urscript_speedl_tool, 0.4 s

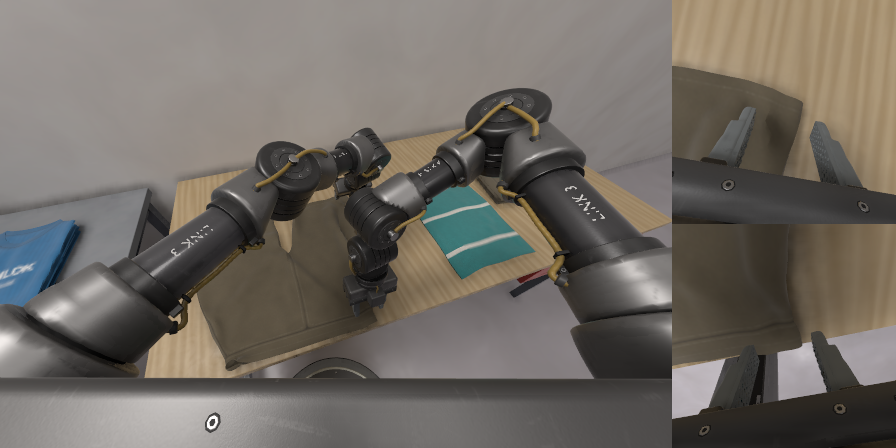R 80 565 181, 6 98 -20, 95 0 31, 53. L 35 555 567, -16 87 47, 95 1 31, 55. Base. Head 0 52. Camera 1418, 0 79 62, 100 0 0

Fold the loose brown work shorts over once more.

speedl(in_tool([0.002, -0.001, 0.018, -0.01, 0.04, 0.00]), a=5) # right
rq_move(132) # right
speedl(in_tool([-0.007, 0.009, 0.022, -0.02, -0.01, -0.01]), a=5) # left
rq_move(134) # left
set_base([0.000, 0.000, 0.000])
set_head([0.00, 0.00])
